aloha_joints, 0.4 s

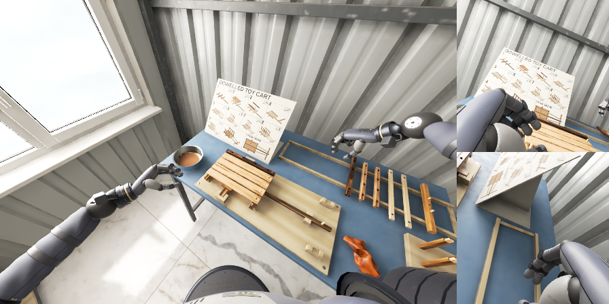R joints 104 89 -111 90 110 -50 -34, 492 -506 134, 0 0 -100, 89 45 0, 28, tips 15 25 125, 24 68 126, 7 68 126, -10 41 66, -22 39 59. L joints 2 54 -23 113 141 -29 -32, 441 130 134, -7 -95 -32, -90 19 -38, 20, tips 15 -29 124, 21 -64 126, 4 -64 125, -12 -65 122, -28 -67 110. Torso joints 667. Base. Camera 130 -9 579, 68 -8 -73, -11 -99 0
[0.033, 0.945, -0.403, 1.967, 2.456, -0.505, -0.558, 0.21, 0.015, -0.029, 0.124, 0.021, -0.064, 0.126, 0.004, -0.064, 0.125, -0.012, -0.065, 0.122, -0.028, -0.067, 0.110, 1.820, 1.545, -1.946, 1.571, 1.923, -0.878, -0.586, 0.29, 0.015, 0.025, 0.125, 0.024, 0.068, 0.126, 0.007, 0.068, 0.126, -0.010, 0.041, 0.066, -0.022, 0.039, 0.059, 0.667, 0.000, 0.000, 0.000]

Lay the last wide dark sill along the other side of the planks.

[0.033, 0.945, -0.403, 1.966, 2.456, -0.505, -0.558, 0.21, 0.015, -0.029, 0.125, 0.021, -0.064, 0.126, 0.004, -0.064, 0.126, -0.012, -0.065, 0.122, -0.028, -0.067, 0.110, 1.664, 1.468, -1.972, 1.175, 2.353, -1.057, -1.339, 0.29, 0.015, 0.025, 0.125, 0.024, 0.068, 0.126, 0.007, 0.068, 0.126, -0.010, 0.041, 0.066, -0.021, 0.039, 0.059, 0.667, 0.000, 0.000, 0.000]
